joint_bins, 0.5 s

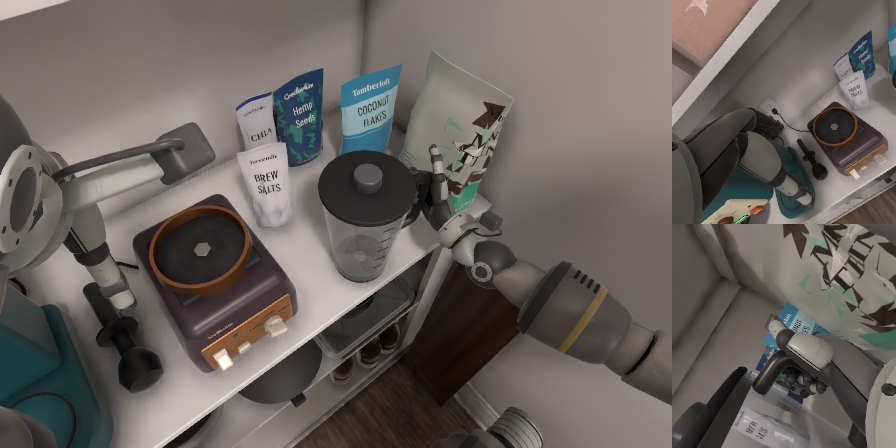R joints 5 2 -9 78 28 16 78, 602 -125 160, 75 61 25, 65 -76 -9, 0, tips 68 67 60, 16 26 69, 5 30 58, -8 28 52, -21 35 90. L joints 59 54 -38 113 56 -94 40, 538 262 398, 0 0 -100, -100 0 0, 81, tips 13 10 103, 18 -89 104, 3 -89 105, -11 -90 102, -24 -88 86. Torso joints 392. Camera 312 223 652, 45 -36 -82, -61 -79 1

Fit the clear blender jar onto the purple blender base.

125 120 138 152 128 104 119 0 128 128 128 128 130 123 127 128 125 128 129 127 129 119 121 128 128 128 128 128 128 128 255 128 128 128 128 128 128 128 128 128 128 128 128 128 128 128 128
